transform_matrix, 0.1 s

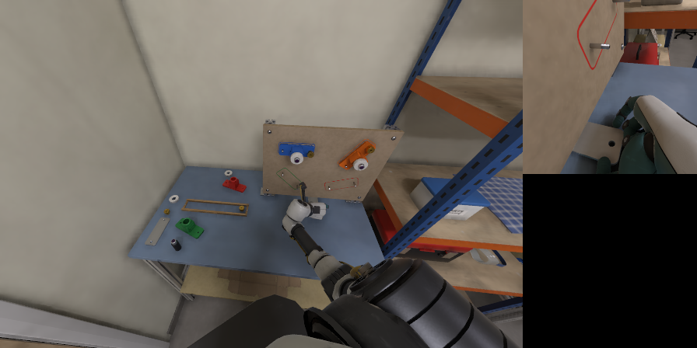R 409 -552 824, 52 -38 -77, -59 -81 0, 28, tips 17 18 107, 16 77 108, 6 45 63, -10 43 56, -22 42 51. Base. Head -30 42. Camera 65 -47 1544, 64 -37 -67, -50 -87 0
matrix: 0.622 -0.587 0.519 0.409 -0.450 -0.809 -0.378 -0.552 0.642 0.002 -0.767 0.824; gripper: 0.028; thumb: 0.017 0.018 0.107; index: 0.016 0.077 0.108; middle: 0.006 0.045 0.063; ring: -0.010 0.043 0.056; little: -0.022 0.042 0.051
base: 0.000 0.000 0.000
head: -0.521 0.732

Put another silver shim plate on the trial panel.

matrix: 0.620 -0.588 0.520 0.386 -0.449 -0.809 -0.378 -0.536 0.643 0.001 -0.766 0.824; gripper: 0.013; thumb: 0.017 0.031 0.103; index: 0.018 0.064 0.103; ring: -0.010 0.044 0.055; little: -0.021 0.042 0.051
